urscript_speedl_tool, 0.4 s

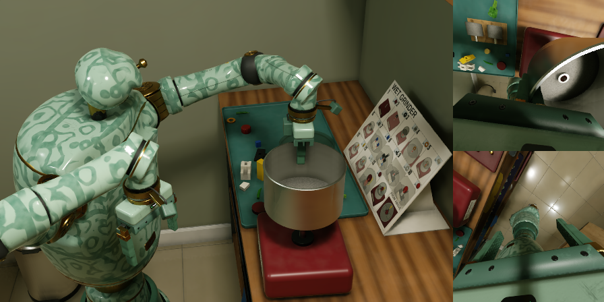R -193 763 799, 1 100 0, -60 0 -80, 110. L 142 805 1122, -1 100 0, -2 0 -100, 4. Base. Camera 1091, -3 57 82, 100 6 0

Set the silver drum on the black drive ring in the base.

speedl(in_tool([0.000, 0.000, 0.000, 0.00, 0.00, 0.00]), a=5) # right
rq_move(0) # right
speedl(in_tool([0.000, 0.000, 0.022, 0.00, 0.00, 0.00]), a=5) # left
rq_move(255) # left
set_base([0.000, 0.000, 0.000])
